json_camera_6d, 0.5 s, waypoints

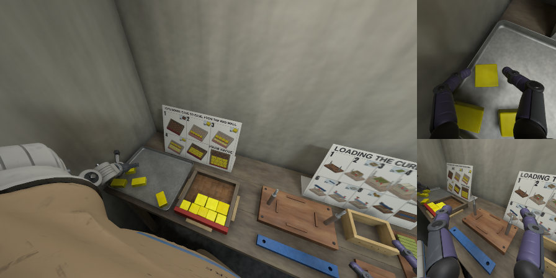R 420 290 375, -30 -57 76, 95 -21 22, 126, tips 0 -74 146, 0 74 147. L -428 143 818, -13 5 99, 98 -13 13, 59, tips 0 38 146, 0 -38 147. Base. Head 33 45. Camera 730, 0 -71 -71
{"right": {"position": [0.420, 0.290, 0.375], "rotation": [-0.033, -0.795, -0.606, 0.953, -0.209, 0.222], "gripper": 0.126, "thumb": [0.000, -0.074, 0.146], "index": [0.000, 0.074, 0.147]}, "left": {"position": [-0.428, 0.143, 0.818], "rotation": [-0.136, -0.990, 0.029, 0.982, -0.130, 0.135], "gripper": 0.059, "thumb": [0.000, 0.038, 0.146], "index": [0.000, -0.038, 0.147]}, "base": [0.000, 0.000, 0.000], "head": [0.576, 0.784]}

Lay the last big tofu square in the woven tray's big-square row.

{"right": {"position": [0.419, 0.290, 0.375], "rotation": [-0.033, -0.794, -0.606, 0.953, -0.209, 0.222], "gripper": 0.126, "thumb": [0.000, -0.074, 0.146], "index": [0.000, 0.074, 0.147]}, "left": {"position": [-0.427, 0.160, 0.835], "rotation": [-0.136, -0.990, 0.029, 0.982, -0.131, 0.135], "gripper": 0.059, "thumb": [0.000, 0.038, 0.146], "index": [0.000, -0.038, 0.147]}, "base": [0.000, 0.000, 0.000], "head": [0.576, 0.784]}
